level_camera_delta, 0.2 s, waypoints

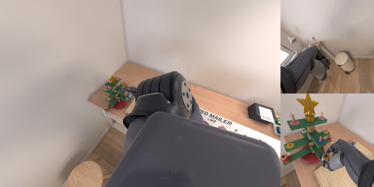R -88 648 470, -42 91 -3, -7 0 100, 14, tips 15 26 124, 15 66 125, 6 45 63, -10 43 56, -22 41 51. L -405 667 -369, -25 97 -4, 96 26 10, 0, tips 21 -44 80, 18 -48 125, 6 -43 74, -10 -40 66, -22 -39 60. Base. Head -71 52. Camera 785, 0 79 61, 100 0 0

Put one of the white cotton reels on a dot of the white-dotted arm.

R500500500500500500506t500495500i500504500m500499503r500498502l501499500 L500500500t501499500i499500500m500500501r500500500l500500500 B500500500
